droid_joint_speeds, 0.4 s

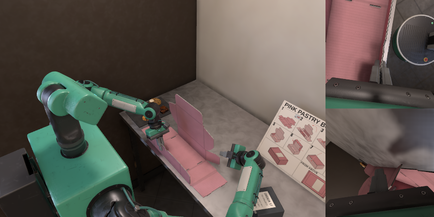R joints 51 15 -51 59 101 -65 57, 700 24 56, -3 86 -50, -65 -40 -65, 0. L joints 61 62 -82 114 84 -65 -42, 484 245 55, -1 -34 -94, -100 1 1, 3. Torso joints 658. Base. Camera -17 -638 1083, 41 68 -61, 83 -55 -7

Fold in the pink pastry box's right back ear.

[0.04, 0.00, -0.09, -0.02, -0.08, 0.03, -0.61, 1.00, 0.00, 0.00, 0.00, 0.00, 0.00, 0.00, 0.00, 1.00, -0.001, 0.000, 0.000, 0.000]
